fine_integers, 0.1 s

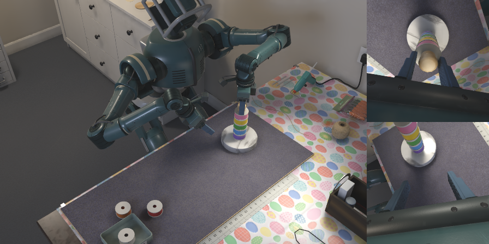R 400 -154 198, 17 57 -80, 96 -28 0, 76. L 418 20 195, -1 -1 -100, -66 75 0, 42. Base. Camera 1290 -956 1306, -58 45 -67, 64 77 -3
40028,-15435,19758,-21323,-16091,-7084,7571,41817,1994,19463,11022,-29268,79,4218,0,0,0

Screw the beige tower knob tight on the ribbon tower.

40031,-15431,19768,-21324,-16089,-7085,7571,41810,1998,19463,17332,-26051,126,4218,6,6,1
